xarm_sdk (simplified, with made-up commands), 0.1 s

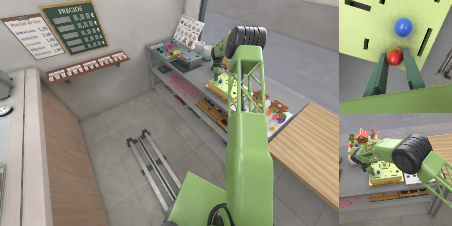R 1028 301 55, 1 -21 -98, -100 -7 0, 28. Camera 6 230 760, 54 29 -79, 47 -88 0
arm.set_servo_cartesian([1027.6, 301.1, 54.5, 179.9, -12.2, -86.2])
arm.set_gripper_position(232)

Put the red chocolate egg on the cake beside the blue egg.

arm.set_servo_cartesian([1027.6, 301.1, 52.5, 179.9, -12.2, -86.2])
arm.set_gripper_position(216)
